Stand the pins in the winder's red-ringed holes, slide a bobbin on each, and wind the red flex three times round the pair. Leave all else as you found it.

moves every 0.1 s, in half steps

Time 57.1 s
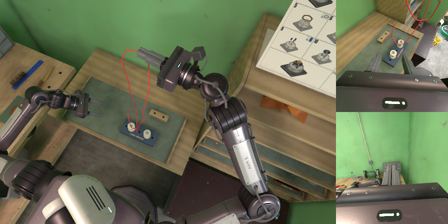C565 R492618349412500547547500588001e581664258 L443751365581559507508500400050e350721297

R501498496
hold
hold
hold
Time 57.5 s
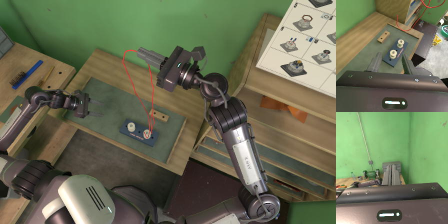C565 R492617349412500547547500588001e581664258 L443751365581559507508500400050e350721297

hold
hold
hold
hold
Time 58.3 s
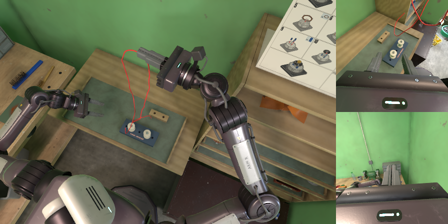C565 R492617349412500547547500588001e581664258 L443751365581559507508500400050e350721297

hold
hold
hold
hold
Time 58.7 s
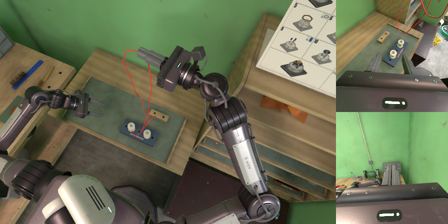C565 R492617349412500547547500588001e581664258 L443751365581559507508500400050e350721297

hold
hold
hold
hold
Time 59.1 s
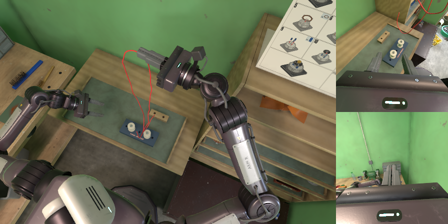C565 R492617349412500547547500588001e581664258 L443751365581559507508500400050e350721297

hold
hold
hold
hold
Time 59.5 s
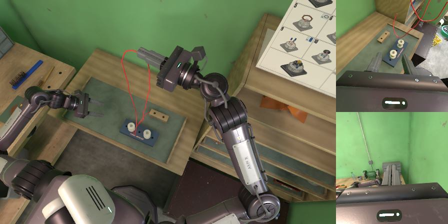C565 R492617349412500547547500588001e581664258 L443751365581559507508500400050e350721297

hold
hold
hold
hold
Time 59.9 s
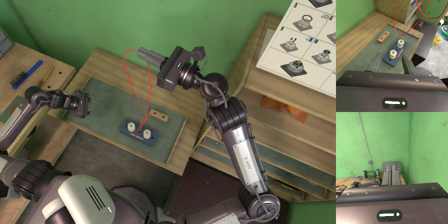C565 R492617349412500547547500588001e581664258 L443751365581559507508500400050e350721297

hold
hold
hold
hold
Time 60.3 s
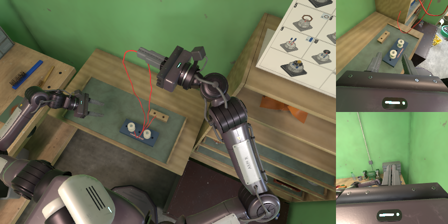C565 R492617349412500547547500588001e581664258 L443751365581559507508500400050e350721297

hold
hold
hold
hold
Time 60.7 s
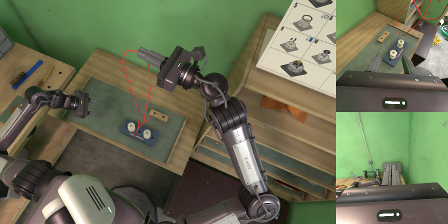C565 R492617349412500547547500588001e581664258 L443751365581559507508500400050e350721297

hold
hold
hold
hold
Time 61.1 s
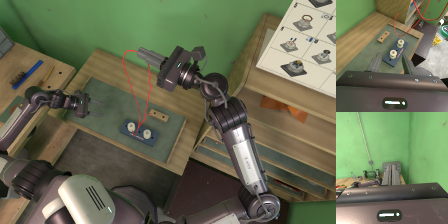C565 R492617349412500547547500588001e581664258 L443751365581559507508500400050e350721297

hold
hold
hold
hold
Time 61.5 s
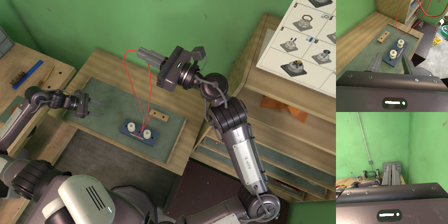C565 R492617349412500547547500588001e581664258 L443751365581559507508500400050e350721297

hold
hold
hold
hold
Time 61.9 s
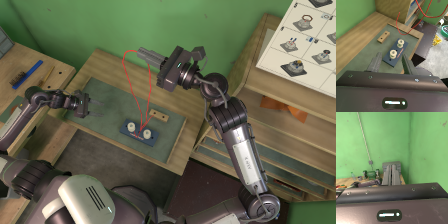C565 R492617349412500547547500588001e581664258 L443751365581559507508500400050e350721297

hold
hold
hold
hold
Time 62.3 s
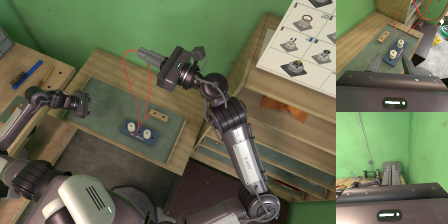C565 R492617349412500547547500588001e581664258 L443751365581559507508500400050e350721297

hold
hold
hold
hold
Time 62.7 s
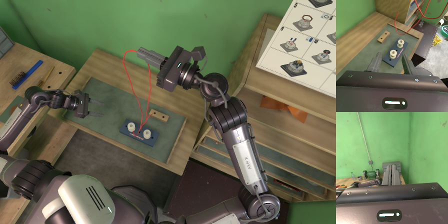C565 R492617349412500547547500588001e581664258 L443751365581559507508500400050e350721297

hold
hold
hold
hold
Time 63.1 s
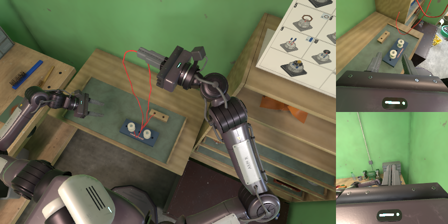C565 R492617349412500547547500588001e581664258 L443751365581559507508500400050e350721297

hold
hold
hold
hold
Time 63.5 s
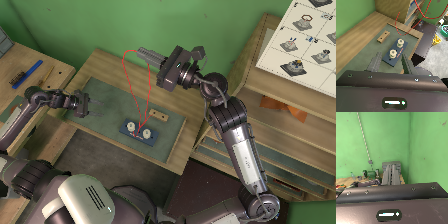C565 R492617349412500547547500588001e581664258 L443751365581559507508500400050e350721297

hold
hold
hold
hold
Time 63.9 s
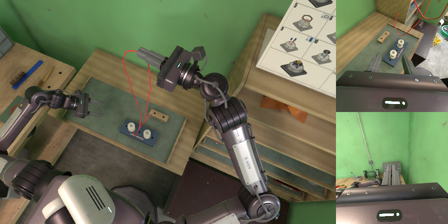C565 R492617349412500547547500588001e581664258 L443751365581559507508500400050e350721297

hold
hold
hold
hold
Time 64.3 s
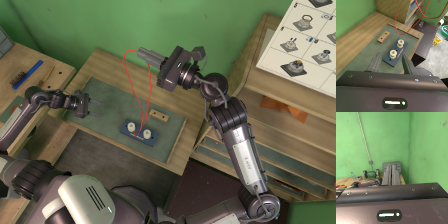C565 R492617349412500547547500588001e581664258 L443751365581559507508500400050e350721297

hold
hold
hold
hold
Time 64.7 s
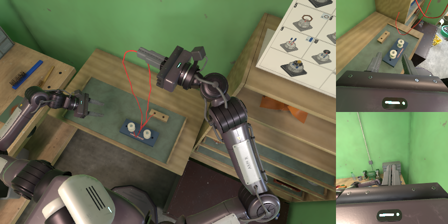C565 R492617349412500547547500588001e581664258 L443751365581559507508500400050e350721297

hold
hold
hold
hold
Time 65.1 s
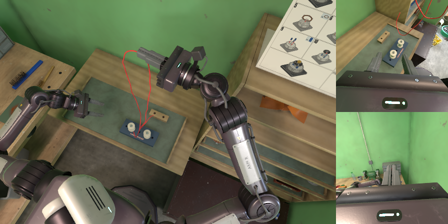C565 R492617349412500547547500588001e581664258 L443751365581559507508500400050e350721297

hold
hold
hold
hold
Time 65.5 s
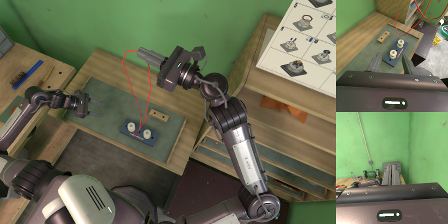C565 R492617349412500547547500588001e581664258 L443751365581559507508500400050e350721297

hold
hold
hold
hold
hold
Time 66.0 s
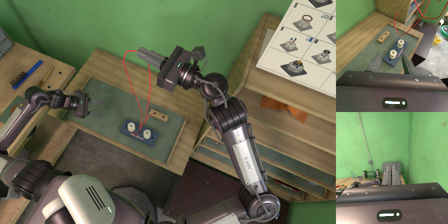C565 R492617349412500547547500588001e581664258 L443751365581559507508500400050e350721297

hold
hold
hold
hold
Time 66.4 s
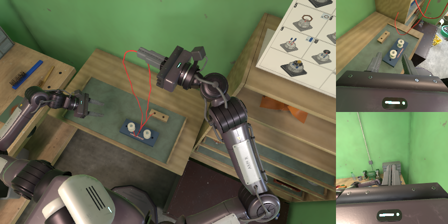C565 R492617349412500547547500588001e581664258 L443751365581559507508500400050e350721297

hold
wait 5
L502496494
L518484481500500503500
L535470466499500504500
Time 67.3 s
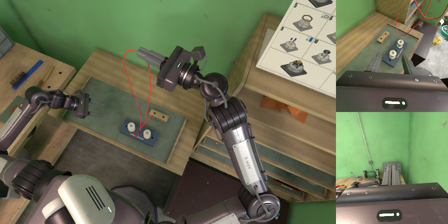C565 R492617349412500547547500588001e581664258 L443750365581559507509500400050e350721297

L550456453499498507500
L562446445499498507500
L566446440499498507500
L566448440499498507500
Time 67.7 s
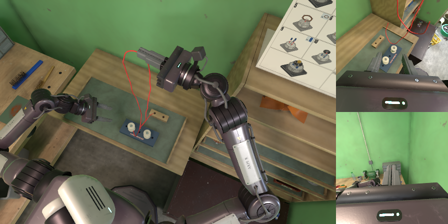C565 R492617349412500547547500588001e581664258 L457739353577563507510500401050e350719302

L561456446499500507500
L553462453501500506500e509448556
L547466453501498506500
L549468452499498504500
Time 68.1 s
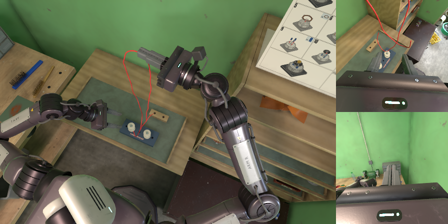C565 R492618349412500547547500588001e581664258 L469731343573568508511500401050e353710314

L556466450499500504500
L552470454501500506500e581514575
L544474461501500506500e565494562
L528484474e541488538
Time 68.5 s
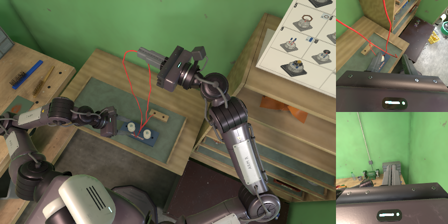C565 R492617349412500547547500588001e581664258 L479726334571570509512500401050e368712329

hold
L498496496
hold
hold
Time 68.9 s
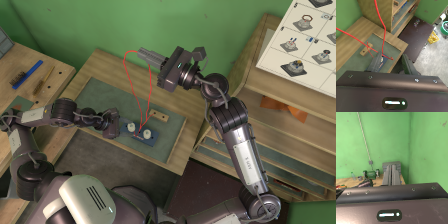C565 R492617349412500547547500588001e581664257 L481724332570571508512500401050e370711330

hold
hold
L501498498
L501498498
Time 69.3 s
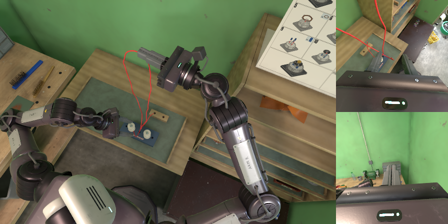C565 R493618349412500547547500588001e581664258 L482724332570571508512500401050e370711330

hold
hold
hold
hold
L508520496e497500498
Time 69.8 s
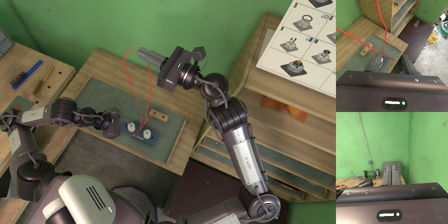C565 R492617349412500547547500588001e581664258 L482724332570571508512500401050e370711330

L514540496e492502494
L512546494e492508491
L509542492
L505538491
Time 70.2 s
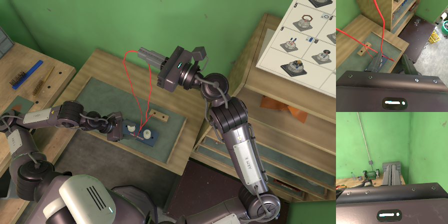C565 R493617349412500547547500588001e581664258 L485733332570571508512500401050e368713329

L503534490
L501520493
hold
hold
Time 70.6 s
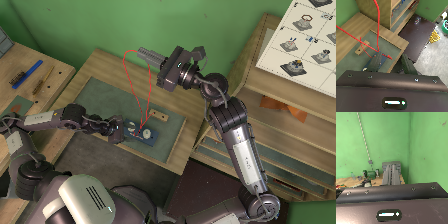C565 R492617349412500547547500588001e581664258 L485738331570571508512500401050e367715327

L500498497500500500460
L500498497500500500460
L500498497500500500460
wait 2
L500498497500500500460
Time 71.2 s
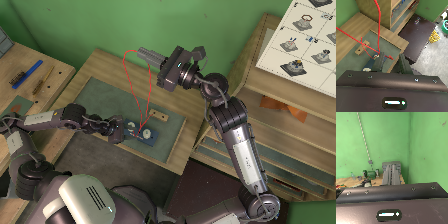C565 R492617349412500547547500588001e581664258 L485738331570571508512500401036e367715327

L500498497500500500471
hold
hold
hold
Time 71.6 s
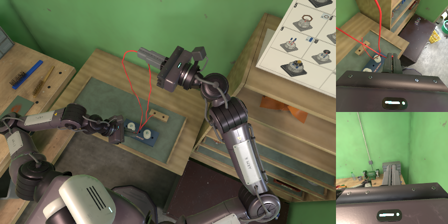C565 R492617349412500547547500588001e581664258 L485738331570571508512500401002e368715327

hold
hold
hold
hold
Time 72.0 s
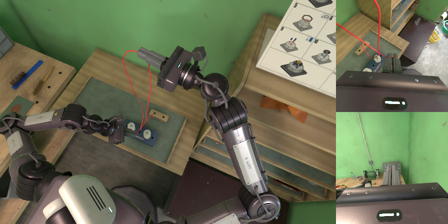C565 R492617349412500547547500588001e581664258 L485738331570571508512500401002e368715327

L498500496
hold
hold
hold
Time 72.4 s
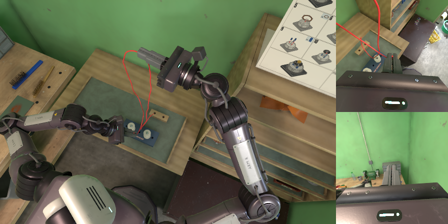C565 R492617349412500547547500588001e581664258 L485738331570571508512500401002e367715327

hold
hold
hold
hold
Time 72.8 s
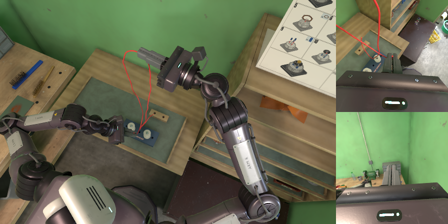C565 R492617349412500547547500588001e581664258 L485738331570571508512500401002e367715327

R513508474500500497500 L494512498499494502500
R529518451497500495500 L488528498498486503500
R546526427495500491500 L485540496498482506500
R553534412496498489500e528520420 L485544496498482506500
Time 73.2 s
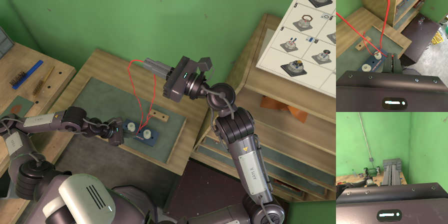C565 R498621340412505547547500588001e585667249 L483744331568572513520499402002e366715325

R557546410494498488500e526524410 L485546496498480506500
R553554414493498487500 L484546498498480506500
R550564422493496487500 L483546499498480506500
R545576431493496487500 L480548502498480506500
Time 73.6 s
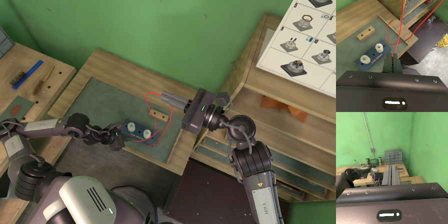C565 R510633322412515546546500589001e589673229 L480754331562576521534498406002e364718322

R539584439493496487500 L482546501497480508500
R535592443494496485500 L481546498497480508500
R529600451494498485500 L481546498498480506500
R524602460493498487500 L481546498498482506500
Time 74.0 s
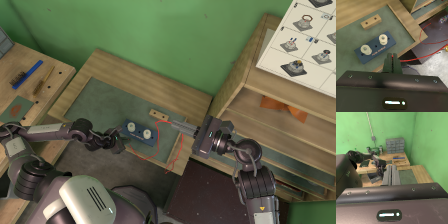C565 R519653310414526544545499589001e588681211 L476765331554579528548498413002e364721319

R518606468493498487500 L480546499498482506500
R516610474493498487500 L480546499496480505500
R513610477493498487500 L480548499496480505500
R513610477494498488500 L480546499498480506500
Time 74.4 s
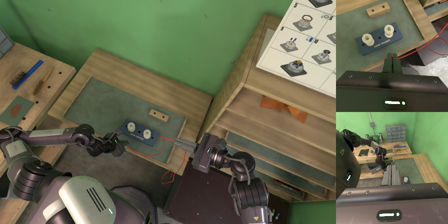C565 R523677304416536541544499590001e585685199 L472775331546582533561498421002e363724316

R513610477494498488500 L481546498498480506500
R513608477494498488500 L481544498498482506500
R512608479494498488500e493506487 L484538498498484506500
R511610480494498488500e497506490 L486530499496486505500
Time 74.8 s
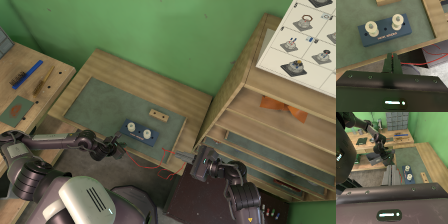C565 R526702299419544538542500591001e582686193 L469785331537585537571500430002e363727313

R511610480494498488500e497502495 L491516498499492502500
R509610479493498489500
R509608479496500489500 L497500498
R511610480496500489500
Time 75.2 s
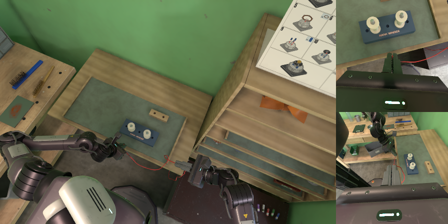C565 R529723296421551535541500591001e581686191 L468787331535585538574500432002e363728313

R508608481496500489500
R508608481496498489500
R509608482495498491500
R509608482496500492500
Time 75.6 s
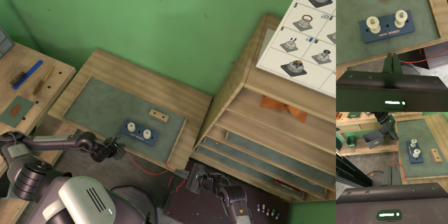C565 R531751291425558532540500592001e583686194 L468787331535585538574500432002e363727313

R509608482497500490500
R508604481496500489540
R505584484496500492500
R504560488497500495500
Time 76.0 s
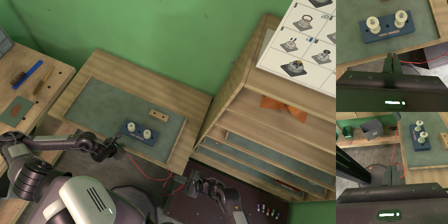C565 R533773288429563531540500592001e585689200 L468787331535585538574500432002e363727313

R502530491
hold
R498498499
hold
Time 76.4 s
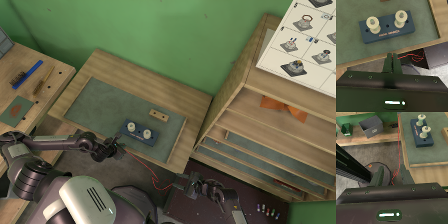C565 R534777287429564530540500592041e586689201 L468787331535585538574500432002e363727313

hold
hold
hold
hold
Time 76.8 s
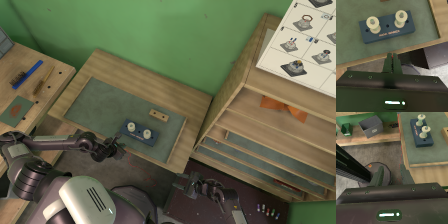C565 R534777287429564530540500592041e586689201 L468787331535585538574500432002e363727313

R497496500 L497500500
hold
R497498500
hold
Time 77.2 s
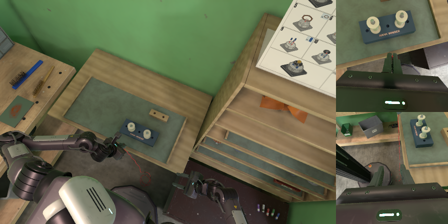C565 R534777287429564530540500592041e586689202 L468787331535585538574500432002e363727313

L498498499
hold
hold
hold
